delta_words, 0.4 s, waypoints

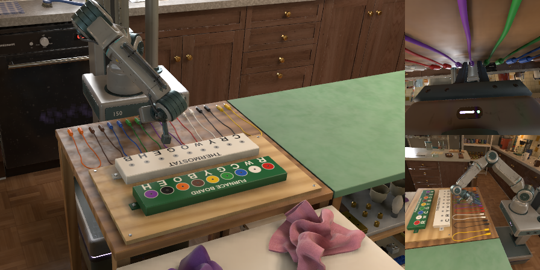R -137 755 1449, -37 57 73, -89 0 -45, 22. Base. Camera 770, 2 49 87, 100 -5 0

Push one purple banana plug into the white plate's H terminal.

R down 1 tipaway 0 close 22 B500500500
